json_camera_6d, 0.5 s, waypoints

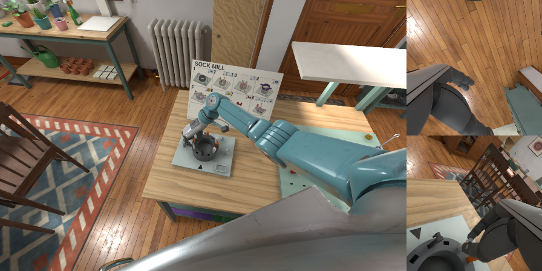R -45 36 755, -2 60 80, -96 22 -19, 1, tips 16 36 124, 16 58 125, 7 45 63. L -254 848 357, 15 92 -36, 18 -39 -90, 96, tips 15 12 123, 21 -106 124, 4 -106 125. Base. Head -21 54. Camera 1505, 0 -59 -81
{"right": {"position": [-0.045, 0.036, 0.755], "rotation": [0.290, 0.765, -0.574, -0.957, 0.221, -0.188], "gripper": 0.001, "thumb": [0.016, 0.036, 0.124], "index": [0.016, 0.058, 0.125], "middle": [0.007, 0.045, 0.063]}, "left": {"position": [-0.254, 0.848, 0.357], "rotation": [0.973, -0.067, 0.223, 0.180, -0.388, -0.904], "gripper": 0.096, "thumb": [0.015, 0.012, 0.123], "index": [0.021, -0.106, 0.124], "middle": [0.004, -0.106, 0.125]}, "base": [0.000, 0.000, 0.000], "head": [-0.364, 0.942]}

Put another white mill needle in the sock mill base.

{"right": {"position": [-0.045, 0.036, 0.756], "rotation": [0.290, 0.765, -0.574, -0.957, 0.221, -0.188], "gripper": 0.007, "thumb": [0.016, 0.030, 0.124], "index": [0.015, 0.063, 0.126], "middle": [0.007, 0.045, 0.063]}, "left": {"position": [-0.254, 0.848, 0.357], "rotation": [0.973, -0.067, 0.223, 0.180, -0.388, -0.904], "gripper": 0.096, "thumb": [0.015, 0.012, 0.123], "index": [0.021, -0.106, 0.124], "middle": [0.004, -0.106, 0.125]}, "base": [0.000, 0.000, 0.000], "head": [-0.364, 0.942]}
